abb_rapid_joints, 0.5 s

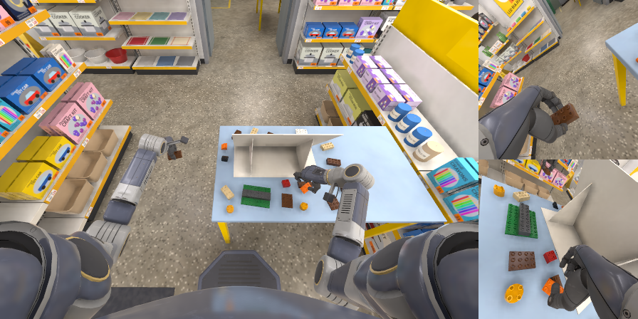R joints 55 10 -29 86 40 -83 -72, 432 -281 824, 0 0 -100, 70 71 0, 20, tips 16 23 107, 17 72 108, 6 44 74, -10 40 66, -21 39 59. L joints 48 34 -59 72 13 -58 28, 585 312 844, -1 0 -100, -96 -28 1, 25, tips 15 -27 124, 24 -67 125, 6 -67 125, -10 -43 56, -22 -41 51. Torso joints 664. Base. Head 0 56. Camera 104 0 1513, 56 0 -83, 0 -100 0
T_ROB_R: MoveAbsJ [54.6,9.9,-28.5,86.1,39.9,-82.7,-72.3], vmax, fine, tool0;
T_ROB_R: g_MoveTo 20.2;
T_ROB_R: Set_thumb [16.4,22.6,107.3];
T_ROB_R: Set_index [16.6,72.0,108.0];
T_ROB_R: Set_middle [6.4,43.5,74.1];
T_ROB_R: Set_ring [-10.1,40.1,66.0];
T_ROB_R: Set_little [-21.1,39.1,59.4];
T_ROB_L: MoveAbsJ [47.9,34.2,-59.2,71.9,12.6,-57.6,27.9], vmax, fine, tool0;
T_ROB_L: g_MoveTo 25.3;
T_ROB_L: Set_thumb [15.0,-26.8,124.5];
T_ROB_L: Set_index [23.8,-67.1,125.2];
T_ROB_L: Set_middle [6.5,-67.1,124.6];
T_ROB_L: Set_ring [-10.4,-43.0,55.7];
T_ROB_L: Set_little [-21.8,-41.4,50.7];
Set_torso [664.2];
Set_base [0.0,0.0,0.0];
Set_head [0.1,56.0];

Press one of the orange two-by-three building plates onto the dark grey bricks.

T_ROB_R: MoveAbsJ [56.2,12.7,-26.7,84.0,41.3,-84.8,-74.3], vmax, fine, tool0;
T_ROB_R: g_MoveTo 24.3;
T_ROB_R: Set_thumb [16.2,20.0,106.7];
T_ROB_R: Set_index [15.9,74.7,107.7];
T_ROB_R: Set_middle [6.3,43.8,73.9];
T_ROB_R: Set_ring [-10.2,40.1,66.2];
T_ROB_R: Set_little [-20.6,39.1,59.5];
T_ROB_L: g_MoveTo 10.4;
T_ROB_L: Set_thumb [19.3,-61.8,110.4];
T_ROB_L: Set_index [21.1,-47.9,118.3];
T_ROB_L: Set_middle [5.5,-50.2,117.6];
T_ROB_L: Set_ring [-10.6,-43.3,55.4];
T_ROB_L: Set_little [-21.4,-41.4,50.7];
